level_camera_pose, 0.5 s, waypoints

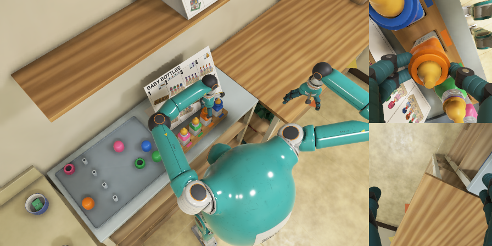R 554 1172 771, 0 100 1, -95 0 30, 126, tips 0 -75 146, 12 74 147, -12 74 147. L 133 1320 818, 2 100 -2, 22 -3 -97, 43, tips 0 30 145, 12 -30 146, -12 -30 146. Base. Camera 1453, 1 87 49, 100 -2 0
R639793443500600501405500530126t500500500i500500500m500500500 L533830454502600498522497403043t500500500i500500500m500500500 B500500500

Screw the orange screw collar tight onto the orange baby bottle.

L533830454502600497463498407044t500502500i500498500m500498500
